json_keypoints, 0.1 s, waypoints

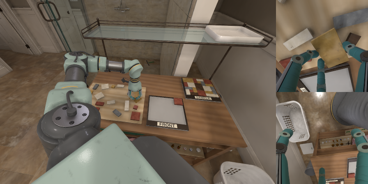R 367 -264 235, 0 0 -100, 0 100 0, 142, tips 0 -82 147, 71 41 147, -71 41 147. L 400 438 63, -2 -1 -100, 66 75 -2, 46, tips 0 61 146, 13 -10 148, -12 -10 148. Base. Head 47 46. Camera 80 60 621, 47 51 -72, 73 -68 0
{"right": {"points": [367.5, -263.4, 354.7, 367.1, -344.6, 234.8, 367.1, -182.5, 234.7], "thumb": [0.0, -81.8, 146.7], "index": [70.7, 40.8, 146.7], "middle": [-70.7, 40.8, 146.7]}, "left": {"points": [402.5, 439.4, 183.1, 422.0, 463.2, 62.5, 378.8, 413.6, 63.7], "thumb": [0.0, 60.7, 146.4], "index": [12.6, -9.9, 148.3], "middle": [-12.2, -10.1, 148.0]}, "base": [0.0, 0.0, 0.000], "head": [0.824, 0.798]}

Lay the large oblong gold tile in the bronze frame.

{"right": {"points": [366.9, -264.4, 354.8, 366.6, -345.3, 234.7, 366.6, -183.2, 234.9]}, "left": {"points": [456.9, 356.1, 183.3, 472.8, 373.9, 62.9, 436.8, 336.8, 63.8], "thumb": [0.0, 52.3, 146.7], "index": [11.4, -6.5, 146.5], "middle": [-11.9, -6.8, 146.5]}, "head": [0.820, 0.798]}
